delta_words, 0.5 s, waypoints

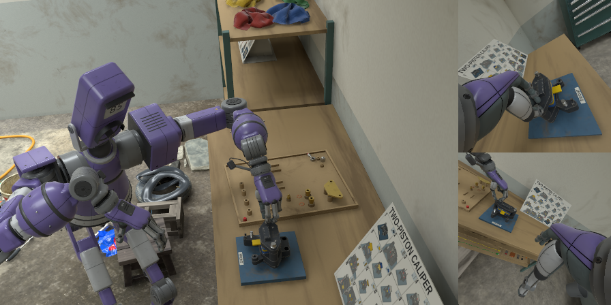R -298 925 1003, 1 100 0, 99 -1 -14, 96, tips 15 -12 123, 21 106 124, 4 106 125, -13 107 122. L 41 1071 1234, 2 100 -6, -38 6 92, 11, tips 20 -35 124, 24 -59 125, 6 -61 125, -10 -41 61. Base. Camera 2014, -4 55 83, 100 7 0

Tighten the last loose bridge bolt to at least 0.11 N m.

R right 0 L near 2 ccw 51 tipright 1 open 11t494506500i500494500m500496501r500501505 B500500500
